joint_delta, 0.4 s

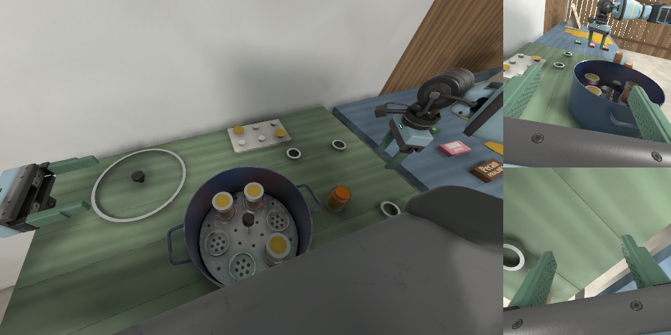R joints 121 91 -99 105 -91 85 -44, 393 -537 94, 0 0 -100, 86 -52 -1, 71. L joints 85 69 -69 104 -9 56 -97, 464 198 224, 1 -100 0, -100 -1 -1, 95. Torso joints 400. Base. Camera 187 -26 498, 58 -21 -78, -34 -94 0

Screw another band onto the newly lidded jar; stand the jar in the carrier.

R492302455296530439226500 L501501501502500500501500 T499 B500500500
